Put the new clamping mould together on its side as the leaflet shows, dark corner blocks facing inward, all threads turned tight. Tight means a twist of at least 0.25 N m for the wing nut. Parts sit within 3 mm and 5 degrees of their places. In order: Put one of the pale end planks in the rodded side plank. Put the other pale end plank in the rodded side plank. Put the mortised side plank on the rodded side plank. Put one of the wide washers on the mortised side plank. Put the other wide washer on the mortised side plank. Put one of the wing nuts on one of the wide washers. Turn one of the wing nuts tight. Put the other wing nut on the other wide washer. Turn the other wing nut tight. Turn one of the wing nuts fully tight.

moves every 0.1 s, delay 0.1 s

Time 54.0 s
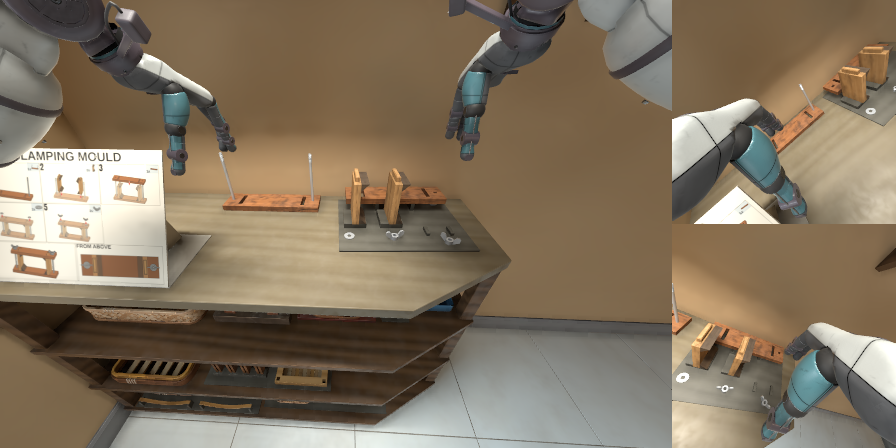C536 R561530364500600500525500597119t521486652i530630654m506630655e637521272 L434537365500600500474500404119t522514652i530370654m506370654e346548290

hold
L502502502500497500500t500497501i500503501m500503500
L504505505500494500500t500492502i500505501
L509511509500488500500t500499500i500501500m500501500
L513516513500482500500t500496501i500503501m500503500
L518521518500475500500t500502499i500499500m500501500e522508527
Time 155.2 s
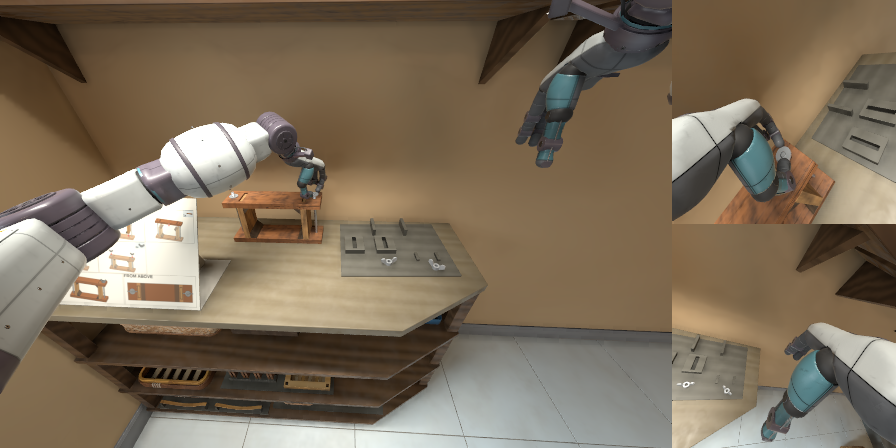C536 R593530357500600500541500591119t521486652i530630654m506630655e643550270 L481591422500600500451500413011t524465633i527422635m509445581e382557326

L500507500
L500507500
L500506500
L500503500
hold
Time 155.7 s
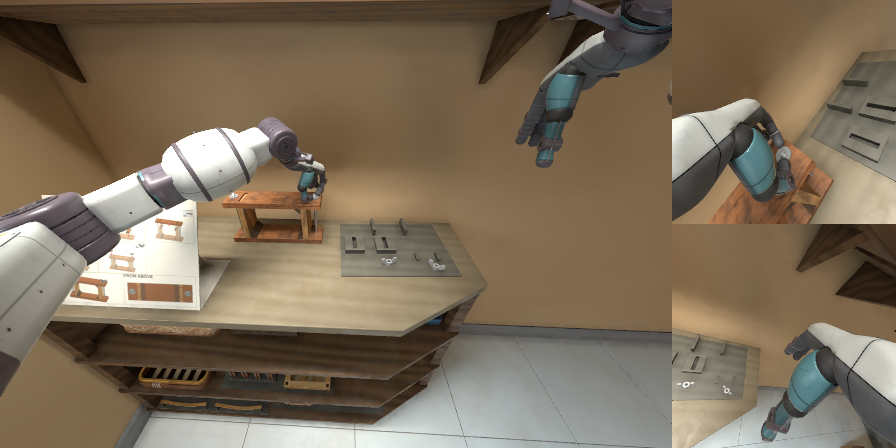C536 R593530357500600500541500591119t521486652i530630654m506630655e643550270 L482594422500600500451500413011t524465633i527422635m509445581e382559326

hold
hold
L500502500t500499499i500502499
L500501500t500500501i500501500
L500500500t500501500i500499500
L500498500
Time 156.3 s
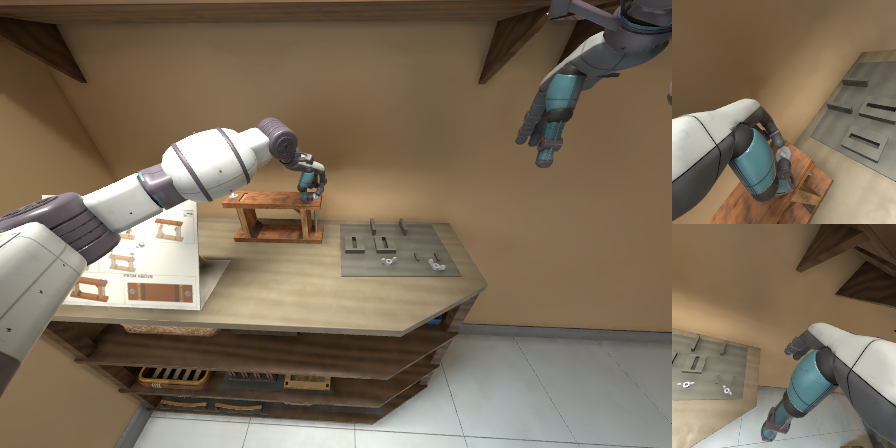C536 R593530357500600500541500591119t521486652i530630654m506630655e643550270 L482594422500600500451500413011t524465634i526422635m509445581e382559326

L500490500t500502499i500498500e500493501
L502483499t500503500i499495500m500501503e501490502
L509482496501499500500t500506501i499493500m500501507
L520488491500497500500t500506500i499492500m500500508
L534495485500496500500t500503500m500500507
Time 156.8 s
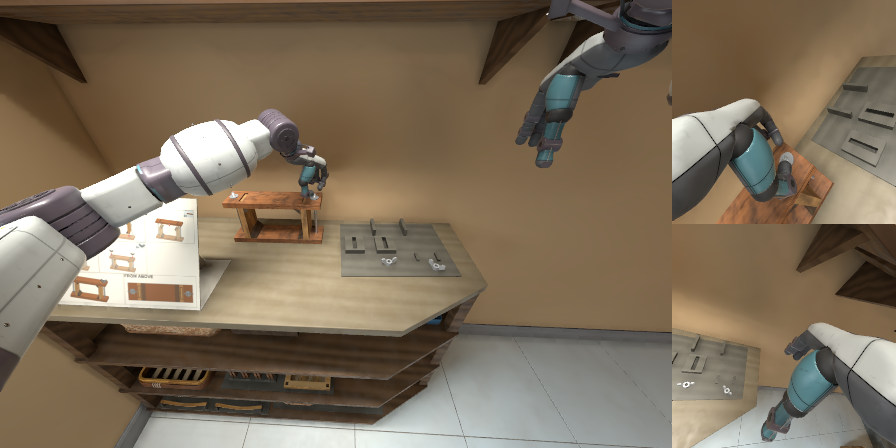C536 R593531357500600500541500591119t521486652i530630654m506630655e643550270 L484588421500600500451500413019t524470634i526415635m509446586e383556327

L545502481500495500500
L553509478500495500500m500500503e527503514
L555512477500494500500e531503515
L555516476500494500500e535507515
L554519476500495500500e535511513
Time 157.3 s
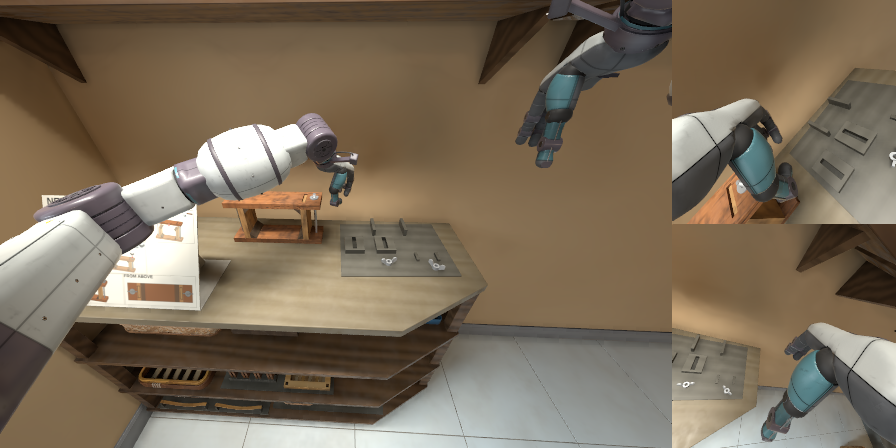C536 R593531357500600500541500591119t521486652i530630654m506630655e643550270 L508591410500600500460500408023t524472633i525411635m509446593e394557333

L553523476500496500500e537512512
L552524477500495500500e539512511
L552525477500495500500e542513510
L552525477500495500500e544513509
L552526477501495500500
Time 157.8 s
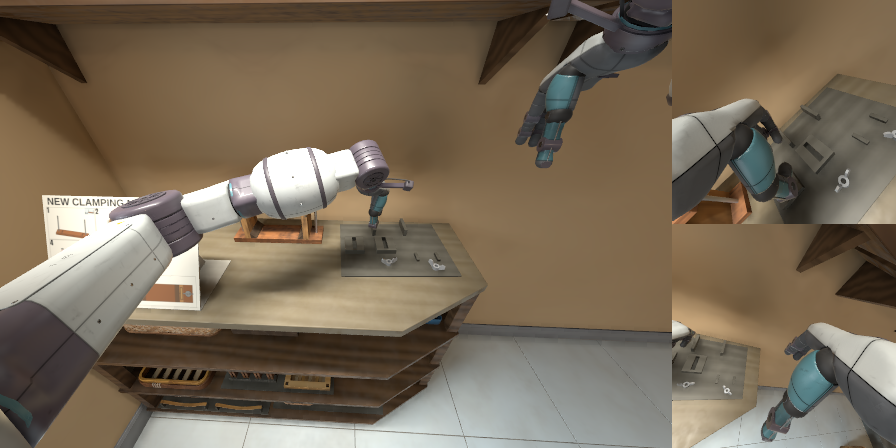C536 R593531357500600500541500591119t521486652i530630654m506630655e643550270 L536603398500600500468500405023t524472633i525411635m509446593e414563339

L551528476501494500500
L551527476500494500500e549515503
L551527476500494500500e550513501
L549526478500494500500e550514498
L547527478501495500500e548515496
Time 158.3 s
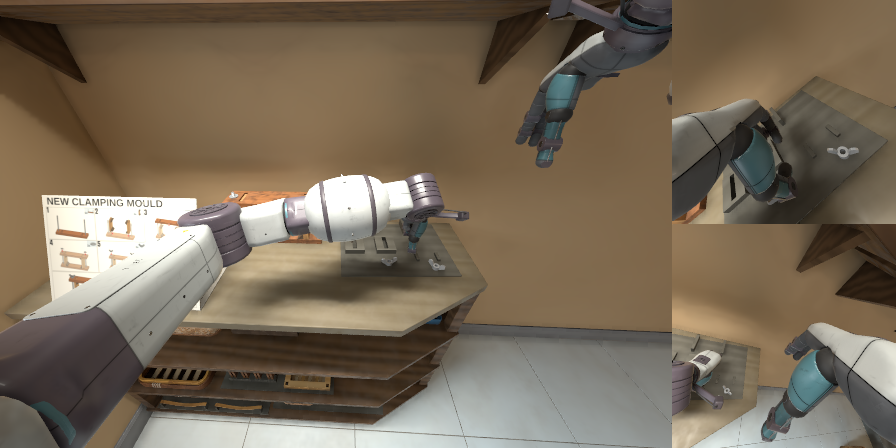C536 R593531357500600500541500591119t521486652i530630654m506630655e643550270 L562617386500600500479500402023t524472633i525411635m509446593e439571341

L540523481501496500500e541512495
L532518485500497500500
L520511491
L511507495
L504503499
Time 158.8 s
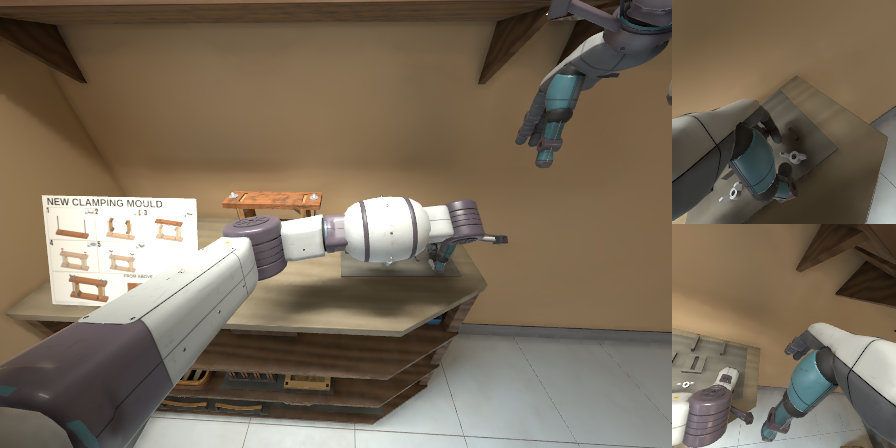C536 R593531357500600500541500591119t521486652i530630654m506630655e643550270 L579627378500600499484499401023t524472633i525411635m509446593e458577339

hold
hold
hold
hold
L502504499501504500500t500496500i500503500
L504509498501507500500t500495500i500505500
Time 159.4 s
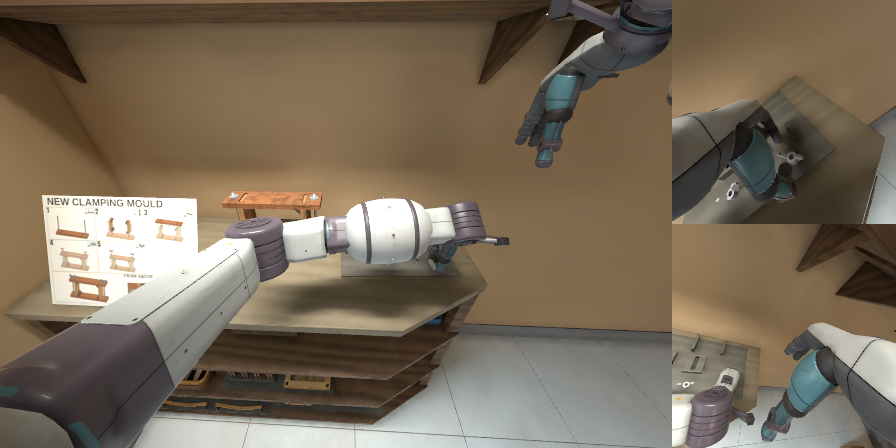C536 R593531357500600500541500591119t521486652i530630654m506630655e643550270 L580627378500600500484500401023t524472633i525411635m509446593e460578339

L504513498500507500500i500505500
L502513500500505500500i501505500
L501511500t500499500i501505500
L500509500t500498500i501505500
Lt500497500i500505500
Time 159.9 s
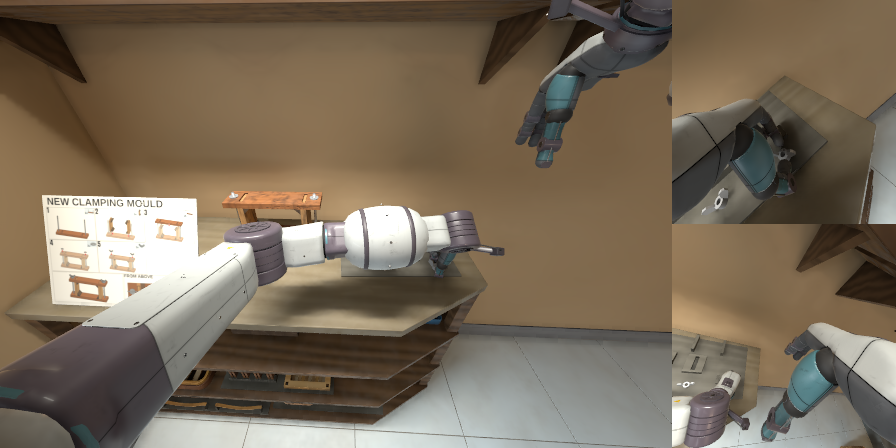C536 R593531357500600500541500591119t521486652i530630654m506630655e643550270 L581633377500600501475501403013t524467633i526420635m509446593e459580338

L500503500t500497500i500505500
Lt500497500i501505500
Lt500497500i501505500
Lt500497500i500499500
Lt500500499i500501499
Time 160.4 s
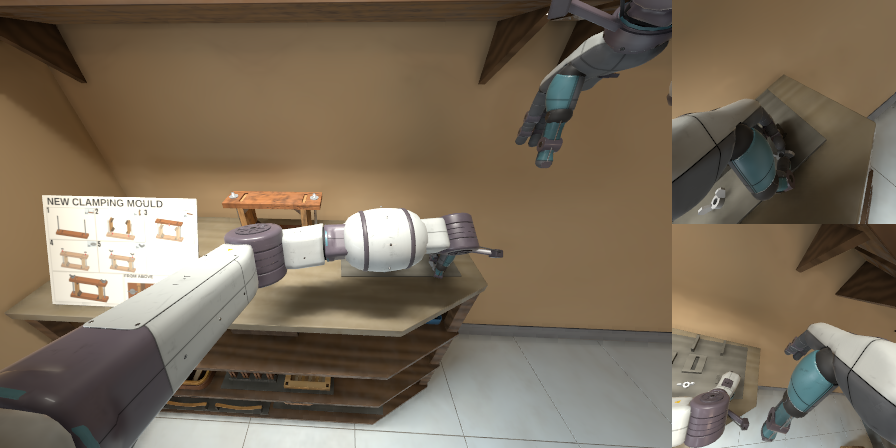C536 R593531357500600500541500591119t521486652i530630654m506630655e643550270 L581634377500600501475501403006t524463634i527427635m509446593e459581338

Lt500497498i500504498m500500498
Lt500495497i501508497m500501496
Lt500493497i501507497
Lt501492498i502508497m500500496
Lm500500496
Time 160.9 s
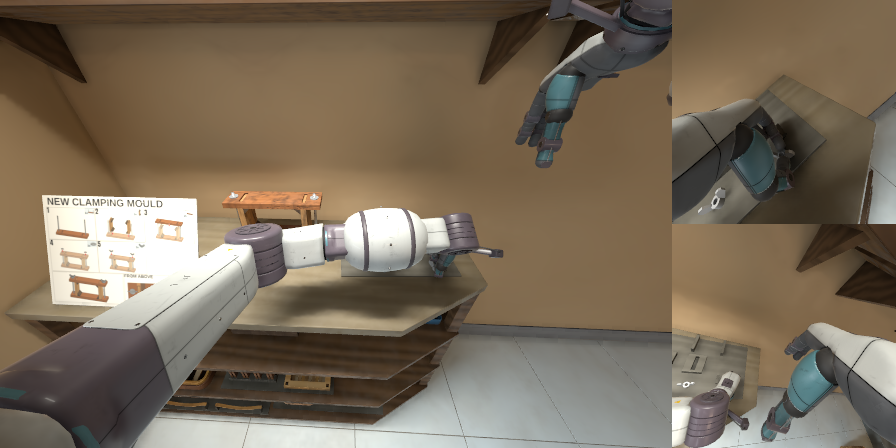C536 R593531357500600500541500591119t521486652i530630654m506630655e643550270 L581634377500600501475501403004t524462632i527427635m509447589e459581338

Li501509496m500500496
L500499500t500492497i501509496m500500496
L497493501500501500500e496493503
L492485504500502500500m500500496e490489505
L480477509500504500500e478486507
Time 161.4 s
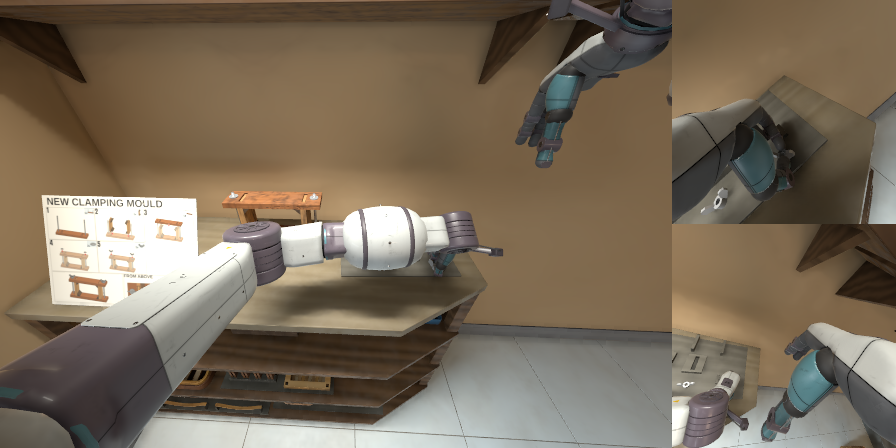C536 R593531357500600500541500591119t521486652i530630654m506630655e643550270 L580632378500600501474501403004t524461633i527427636m509446583e458580338

L468474514499505500500e466486507
L457470520499506500500m500499498e454484506
L450468523499507500500e448483504
L447467524500508500500e445483501
L446468524500508500500e446482499
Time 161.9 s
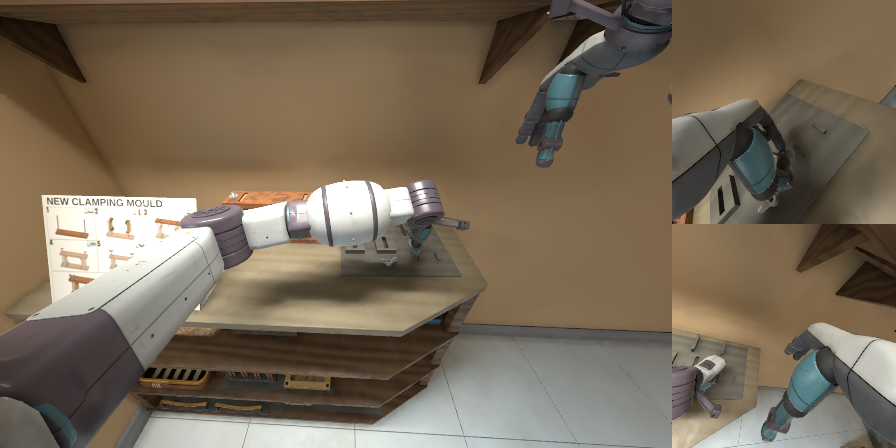C536 R593530357500600500541500591119t521486652i530630654m506630655e643550270 L561617386500600501464500407004t524461633i527427636m509445579e440572341

L447469523499508500500e447482496
L447469522499508500500e450482494
L447468522499509500500e452482492
L446470522499509500500e455483490
L446469523500509500500e458484489
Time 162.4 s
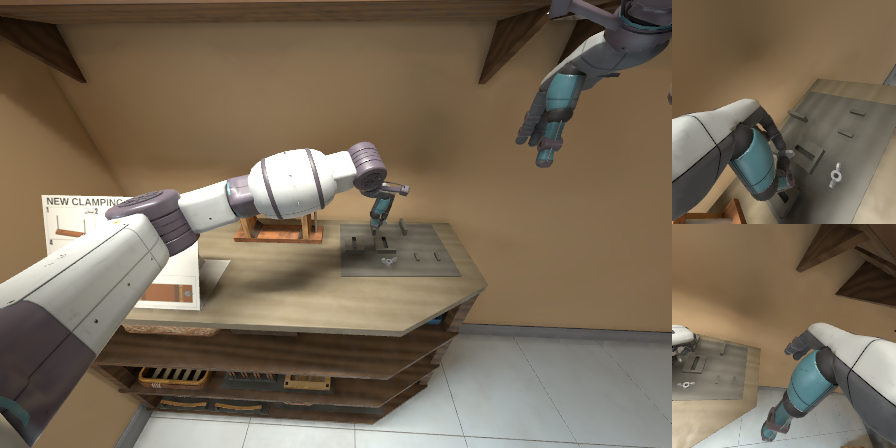C536 R593530357499600500541500591119t521486652i530630654m506630655e643550270 L533601398500600500450500413004t524461633i527427636m509445579e413563339

L446470523500509500500e461484488
L446473524499509500500e465486488
L445475527499509500500e468488487
L444480528499510500500e473492488
L444487528500510500500e475494488
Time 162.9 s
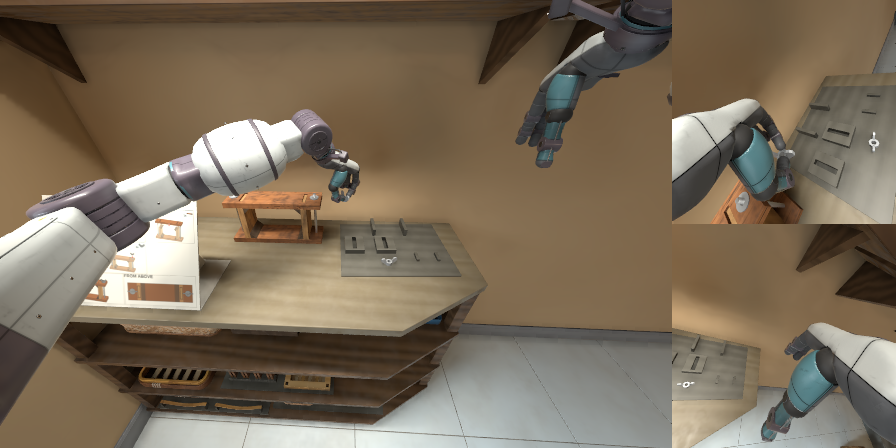C536 R593531357500600500541500591119t521486652i530630654m506630655e643551270 L505587411500600500436500423004t524461633i527427636m509445579e393555333

L449494525500509500500e479497489
L456498521500508500500e484499491
L469501514500505500500
L482502508500503501500
L492502503
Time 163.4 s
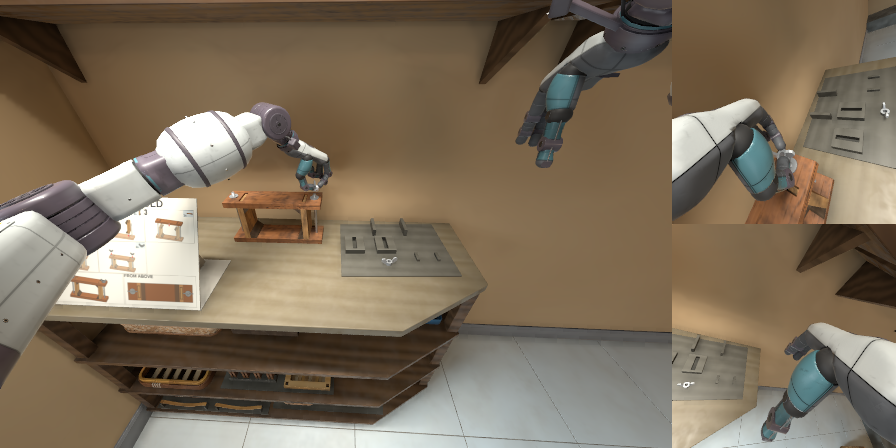C536 R593530357500600500541500591119t521486652i530630654m506630655e643550270 L483585421501600500427501432004t524461633i527427636m509445579e384554327

hold
L500500500
hold
hold
L500500500t501493497i502510494m500499499
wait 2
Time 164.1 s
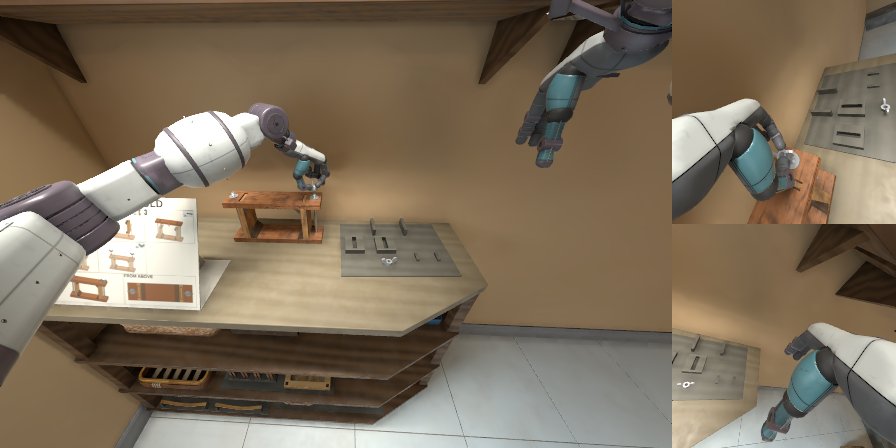C536 R593530357500600500541500591119t521486652i530630654m506630655e643550270 L482585422500600500426500433005t524461633i527427636m509445579e383554327

L500501499501500497500
L500503497502500495500
L500505497502500496500
L500506499502500497500
L501505501
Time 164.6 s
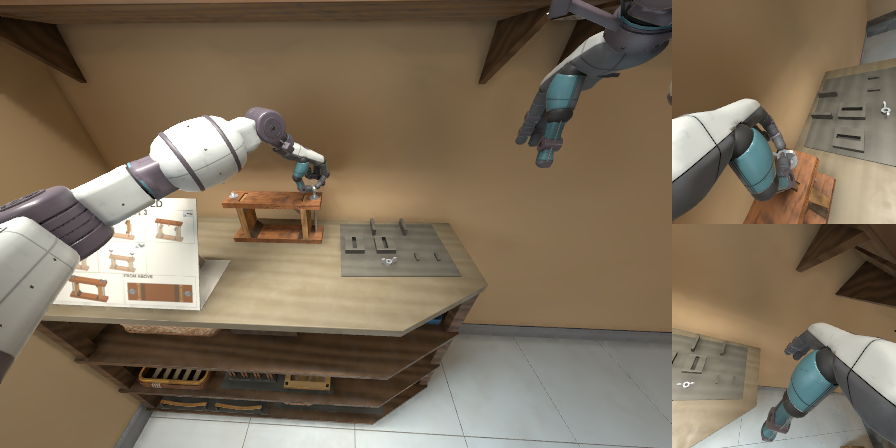C536 R593530357500600500541500591119t521486652i530630654m506630655e643550270 L482586421504600502426505433005t525462633i527428636m509444578e381556325

L501504502
L501503502
L500504502
L500503501
L500503501
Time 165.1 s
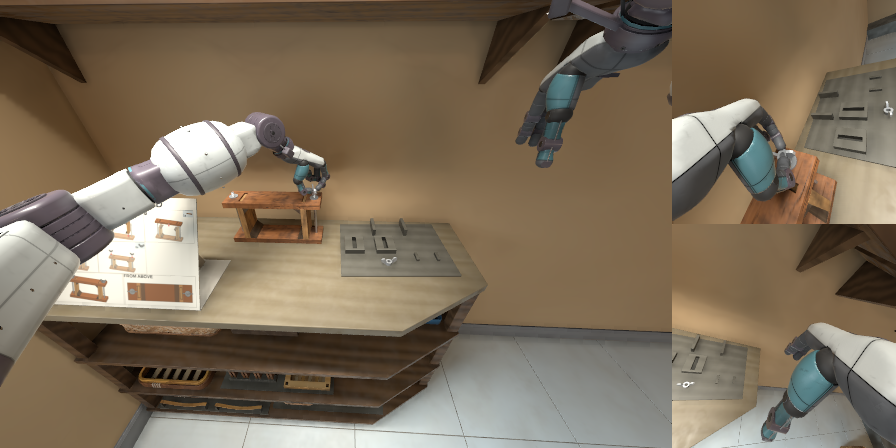C536 R593531357500600500541500591119t521486652i530630654m506630655e643550270 L482588422506600503426506433005t525462633i527428636m509444578e380557325

L500503500
L500503499
L500503499
hold
L500501500
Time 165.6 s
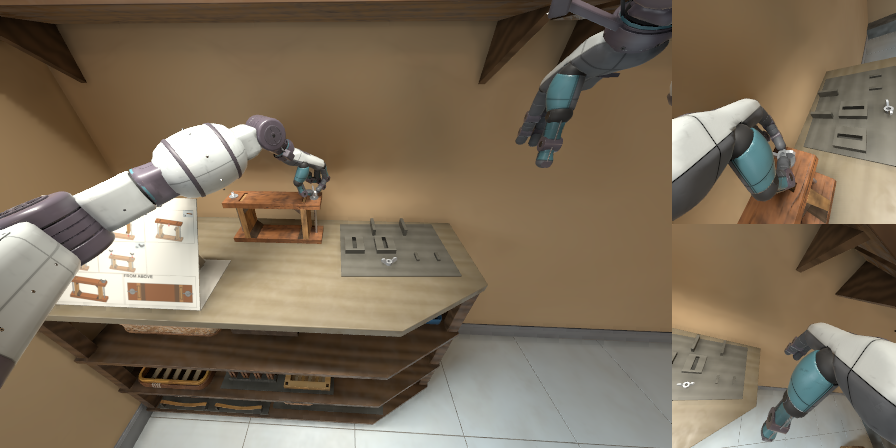C536 R593531357500600500541500591119t521486652i530630654m506630655e643550270 L482590422506600503426506433005t525462633i527428636m509444578e380558325

L500500500
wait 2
Lt500496499i501505497
L500501500t500500501i500501500
L500500500t500501500i500499500
L500499500
L499495499499500501500t500502500i500498500
L499491499499500503500
L498488498498500503500t500505500i499494500m500501503
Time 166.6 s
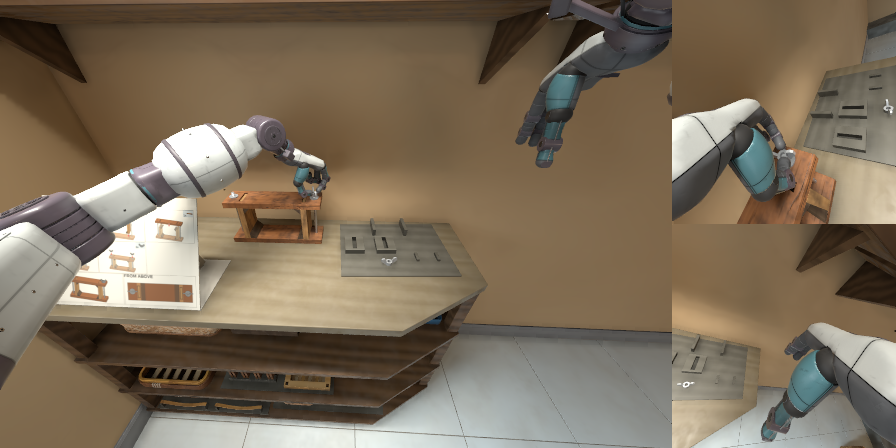C536 R593531357500600500541500591119t521486652i530630654m506630655e643550270 L482589422505600503426506433007t525463633i527426636m509444578e380558325

L497489497498500503500t500507500i499490499m500502508
L494490496t499509500i498488499m500502509
L493493495499500502500t499510502i498489500m500501509
L492497494t497510507i498489503m500499507
L493499493t496510513i498490509
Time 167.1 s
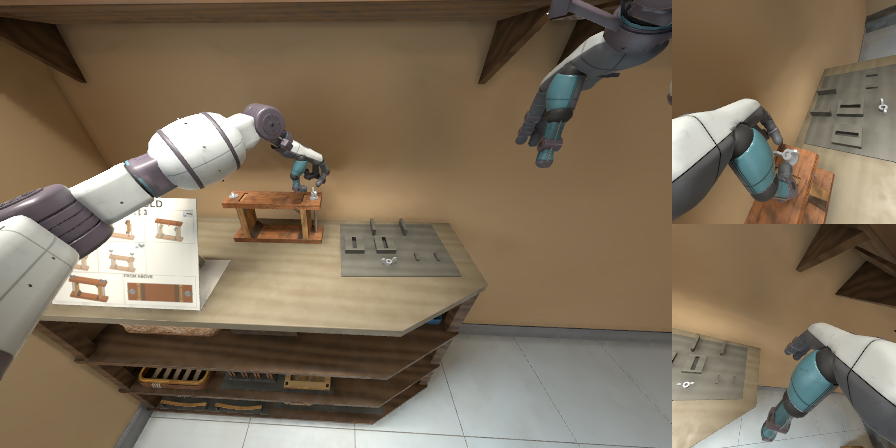C536 R593531357500600500541500591119t521486652i530630654m506630655e643550270 L480584420501600500426501432023t524474634i525413635m509447588e380555325

L494501495t498509514i497491512
L497500497t500508511i498493514e496496498
Lt502507506
Lt502503503i500497505
Lt502500501i500497502
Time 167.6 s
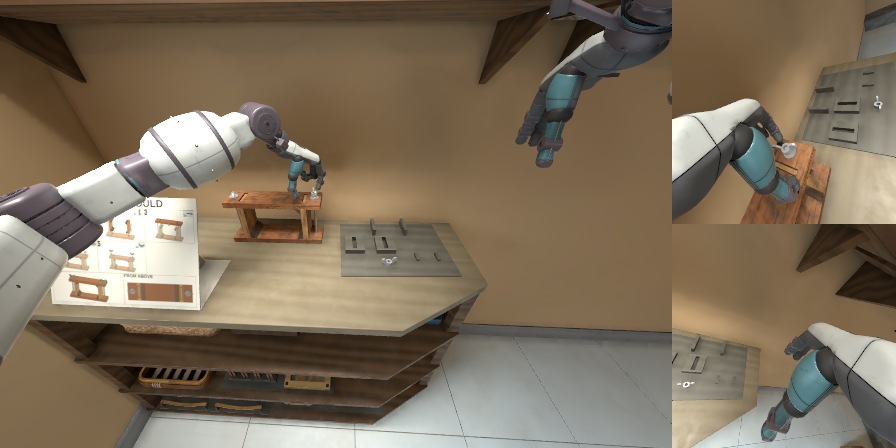C536 R593530357500600500541500591119t521486652i530630654m506630655e643550270 L477584418500600500426500433046t522489652i522398653m509445592e378554324

Lt501500501
Lt500501500
Lt498501500
hold
hold
L507501491500498500500
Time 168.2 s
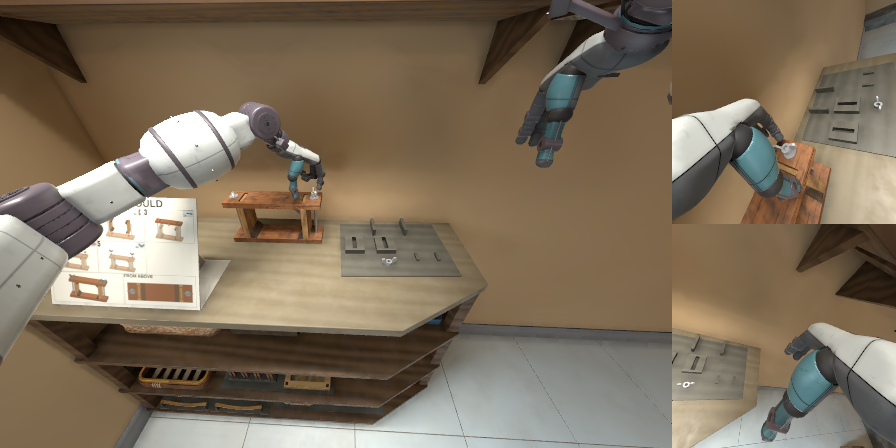C536 R593530357500600500541500591119t521486652i530630654m506630655e643550270 L477584418500600500426500433049t522490653i522395655m509445592e378554324

L512501480500495500500
L505501469500493500500
L490500467500492500500
L475500477500491500500
L467501494500491500500
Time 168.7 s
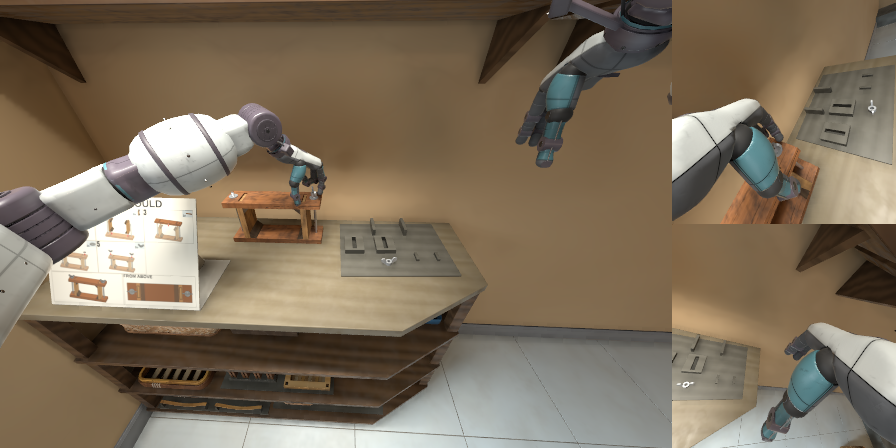C536 R593531357499600500541500591119t521486652i530630654m506630655e643550270 L478584407500600500432500426049t522490653i522395655m509445592e372554319

L472501514499491500500e491495493
L485501529499491500500i499502500
L507500534500491500500
L525502528500491500500
L537501510500491501500
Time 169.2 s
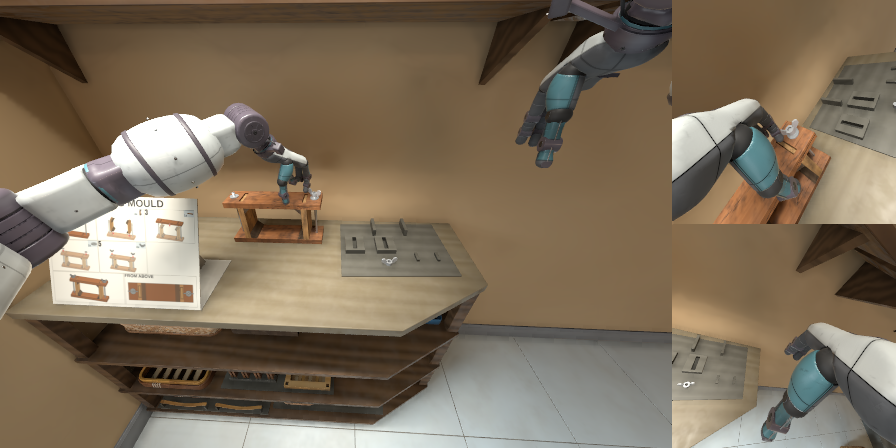C536 R593530357500600500541500591119t521486652i530630654m506630655e643550270 L470584414501600500445500416048t522490653i522397655m509445592e371553318

L540500491501491501500i500497500
L529499472501491501500i500497500e507498505
L512499462501491500500i501498500e492496495
L491499465501491500500
L475501476500491500500i501502500
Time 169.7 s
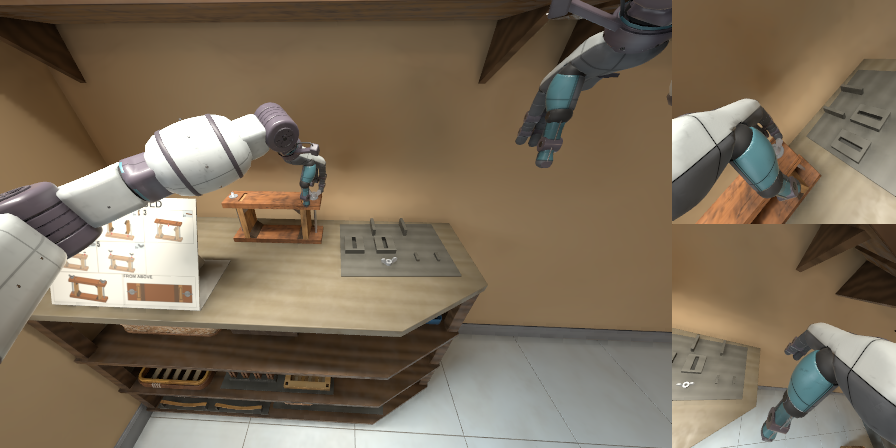C536 R593531357499600500541500591119t521486652i530630654m506630655e643550270 L483585408500600500460500408051t522490653i520391655m509445592e377553323

L469500498499491500500i500504500
L472501517499491500500
L488501532499491500500i500503500
L508502535500491500500i499500500e524498518
L528501526500491500500
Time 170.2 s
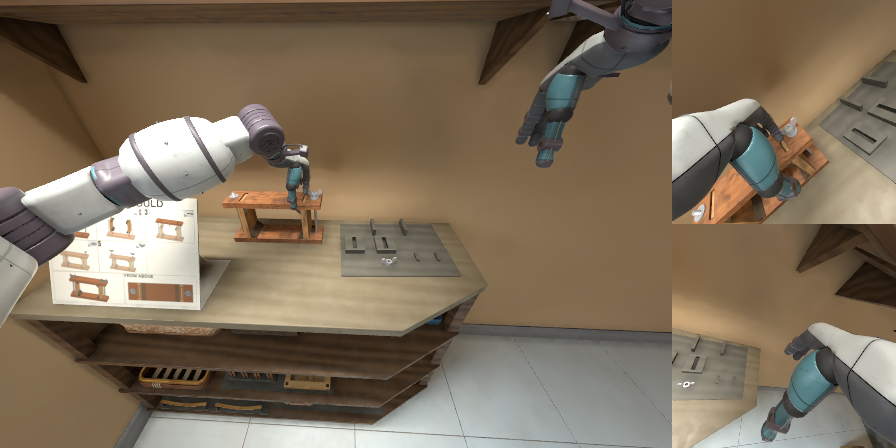C536 R593530357500600500541500591119t521486652i530630654m506630655e643550271 L472585409500600500475500403048t522490653i522397655m509445592e372553319

L539500511500491501500i500497500
L539500489501491501500i500497500
L530500472501492500500i501497500
L510500464501492500500e496499498
L490500466500492500500
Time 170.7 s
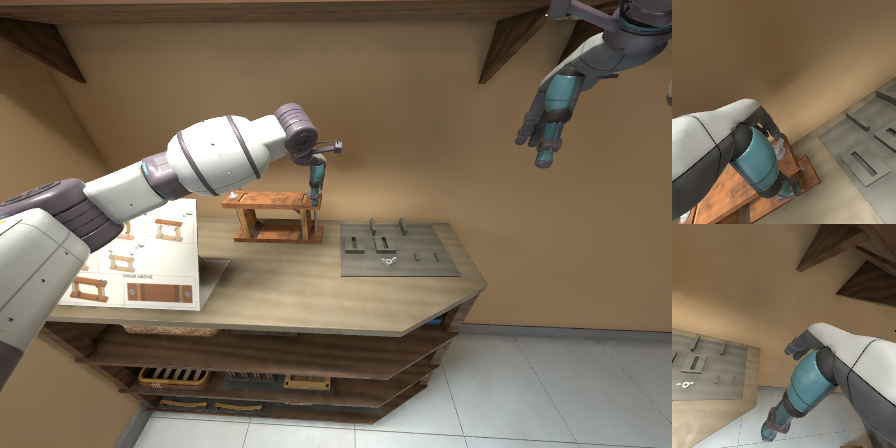C536 R593531357500600500541500591119t521486652i530630654m506630655e643550270 L487585411500600500491500400050t522490653i521392654m509445592e385554328

L474500481500491500500i500503500
L468500500499491500500i500504500
L475501520499491500500i499503500
L489501533499491500500i499501500
L511502535499491501500i499499500e530497519
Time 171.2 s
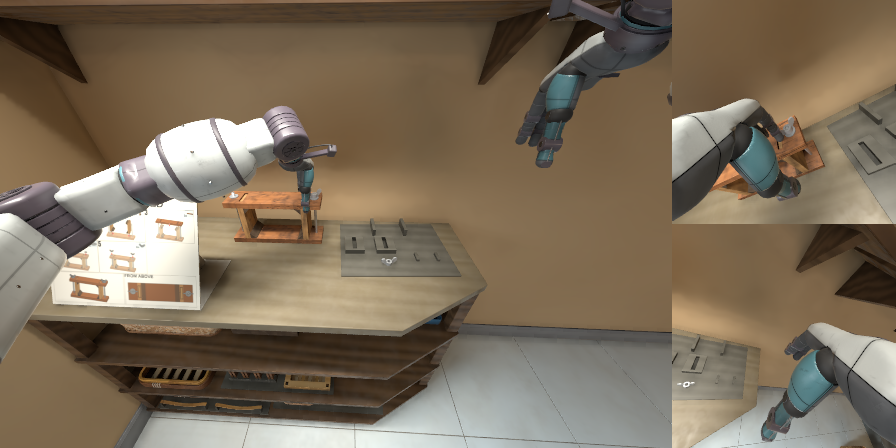C536 R593530357500600500541500591119t521486652i530630654m506630655e643550271 L477585406501600500507500400048t522490653i522396655m509445592e378553324

L529501528500491501500e539497523
L540500509501491501500i500497500e540498522
L540499489501491500500i500497500e532500516
L526499472501491500500i500498500
L508500465501491500500
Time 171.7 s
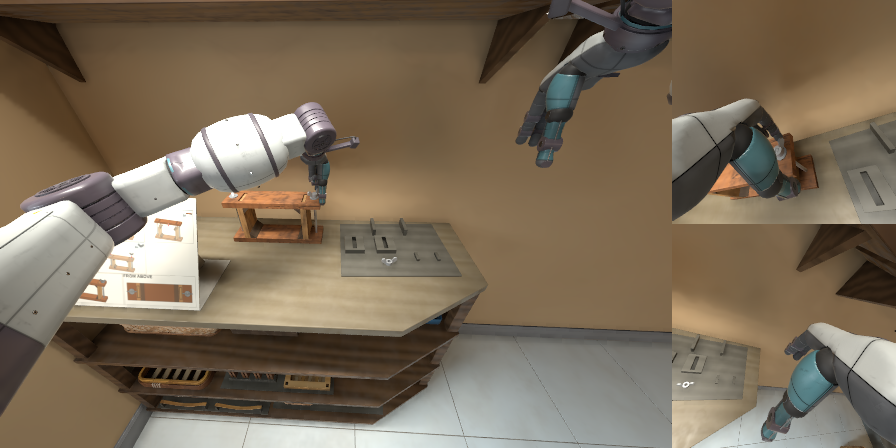C536 R593531357500600500541500591119t521486652i530630654m506630655e643550270 L489585414500600500524500403050t522490653i520393654m509445592e394552333

L487501470500491500500i501503500
L472500483499491500500i501504500
L468500504499491501500i500504500e485496493
L474500523499491501500i499502500
L492501535499491500500
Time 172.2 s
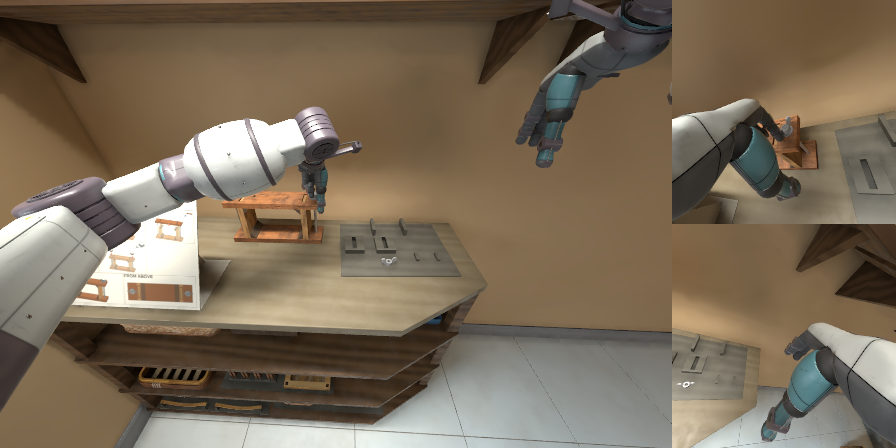C536 R593530357500600500541500591119t521486652i530630654m506630655e643550271 L483585404500600501539500408048t522490653i522396655m509445592e390553331

L512502537500491500500i499498500
L531501526500491501500i500497500
L540500509501491501500i500496500e543497517
L536500489501492500500e533498512
L524499476501493500500e516494506
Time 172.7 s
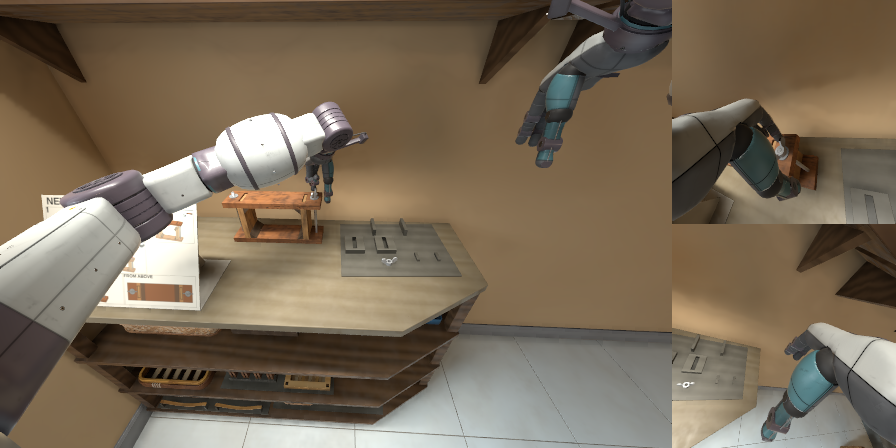C536 R593531357500600500541500591119t521486652i530630654m506630655e643550270 L490586417500600499554499416050t522490653i520394654m509445592e405553337

L509499474501494500500i501502500e500488501
L498499480500495500500i501503500e493484499
L495500489i501504500e495490499
L498500495499499500500e496494499
L500501499i500503501e500498500
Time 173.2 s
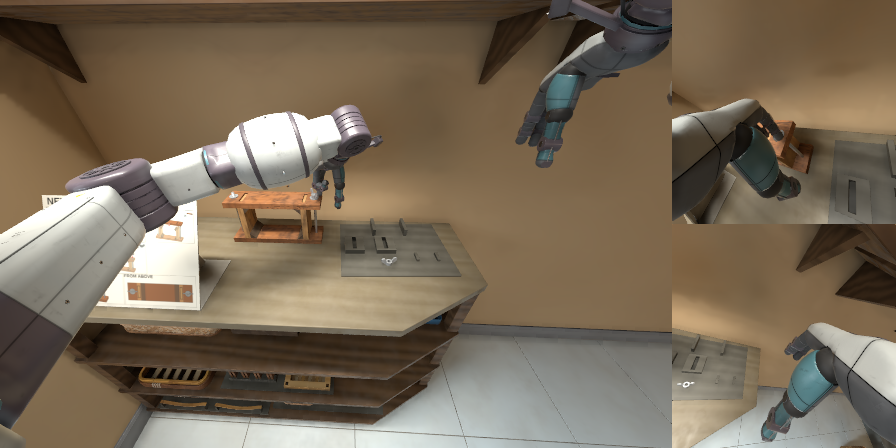C536 R593531357500600500541500591119t521486652i530630654m506630655e643550270 L494586408500600500562500421050t522490653i522393654m509445592e407548339

Li499502501
R500499500 L500499500
R499493499e499495500 L500493500i499501500e505514499
R499484499501500500500e498487499 L500483500501500500500e510524498
R499474498e497478499 L499475500i499500499e513521496
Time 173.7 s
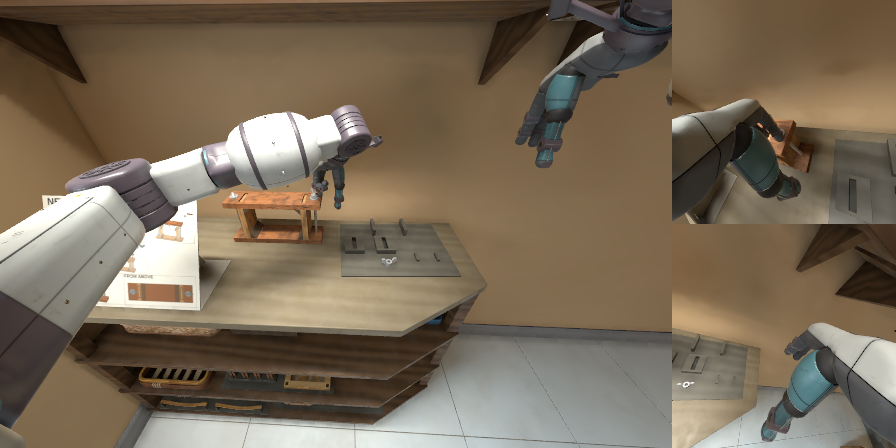C536 R593531357500600500541500591119t521486652i530630654m506630655e643551271 L495585408500600500562500421049t522490653i522396655m509445592e407550339

R500470498e495476500 L499470499501499500500i500499499e512506495
R500468498e493475501 L500468499e509490495
R500474499e494478499 L500473500e506483495
R500479500e494482498 L500480500i500499500e505485494
R500483502e493484498 L500484500e506488493
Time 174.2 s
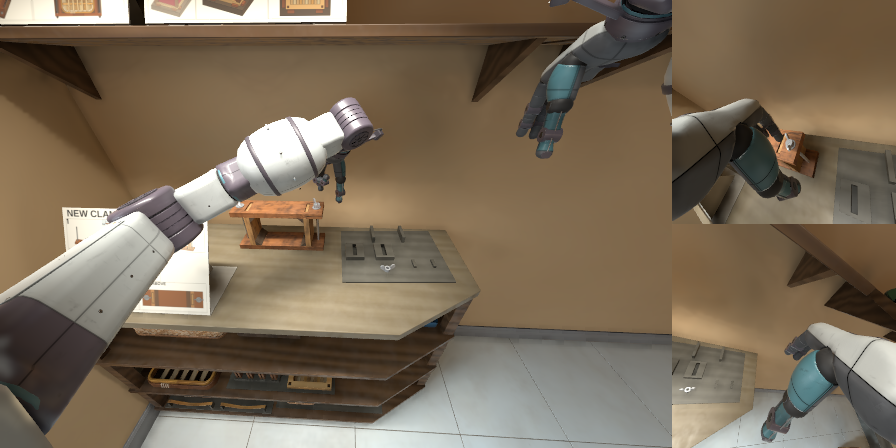C536 R594528361499600501541499591119t521486652i530630654m506630655e641551275 L496582412501600501562501422049t522490653i521395654m509445592e414563341

R500488502e494486495 L500489500e505488491
R501499502499500500500e496494494 L500500500499500501500e504494492
R501505502 L500505500
hold
hold
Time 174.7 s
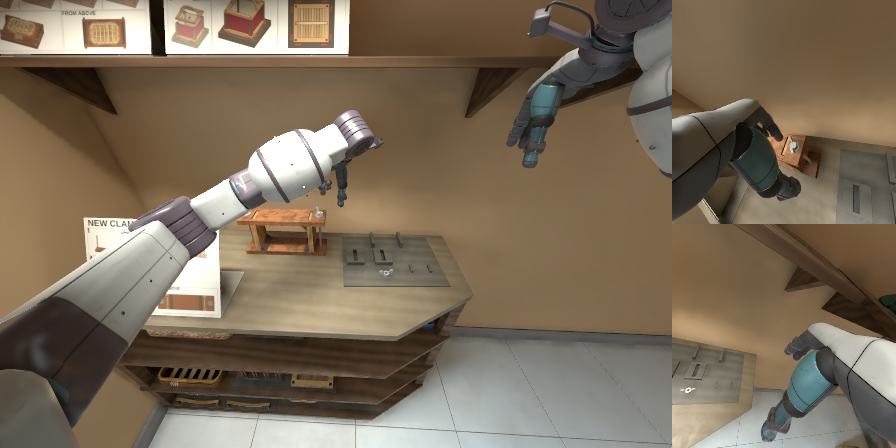C536 R596535367499600500541500591119t521486652i530630654m506630655e640557278 L497590417500600500562500422049t522490653i521395654m509445592e418570343

hold
L503502499500504500500t500499500i500502499
L507510497500508500500t500497498i500506493
L513519496500513500500t501493492i502508488
L519526495500517499500t502490484i503509484
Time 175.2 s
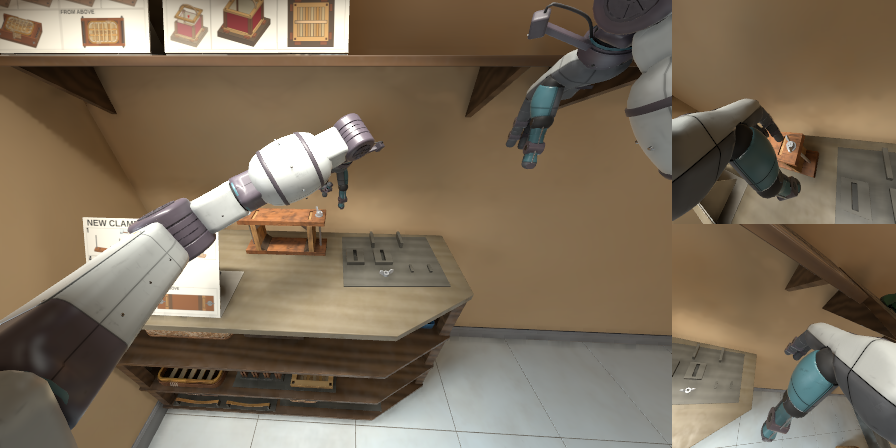C536 R596535367499600500541500591119t521486652i530630654m506630655e640557278 L498592417500600500558500418046t522489653i521398652m509445592e417571342

L526536493500522499500t502491483i503508488
L531543490500524500500t501495490i501503494e495518493
L533544486500518500500t500496495i500503498e501519495
L533540482501510499500t500496498e508520496
L535540475500502499500i500502500e518524497
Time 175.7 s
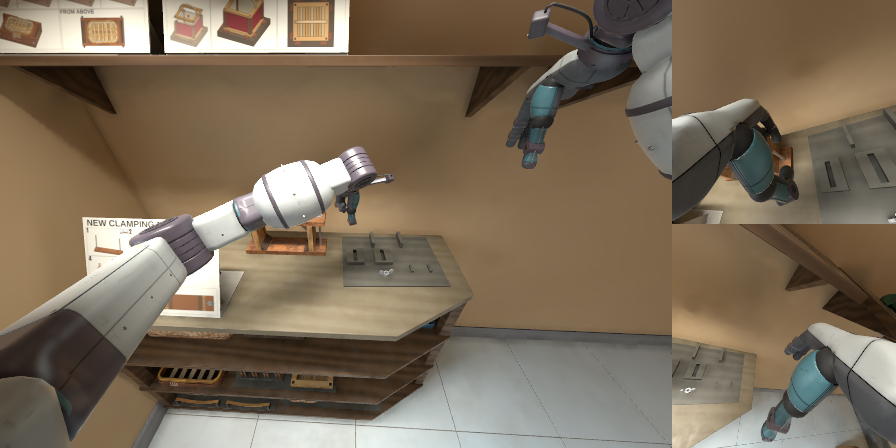C536 R596535367499600500541500591119t521486652i530630654m506630655e640557278 L512610412499600500527500404028t524476635i525409635m509445592e416579339

L538538471500496499500e527524497
L539539468500491499500i500503499e534525497
L539539469500489500500t500499500i500501500e538525496
L539541473500486500500e545526494
L538541479500483500500e550525492
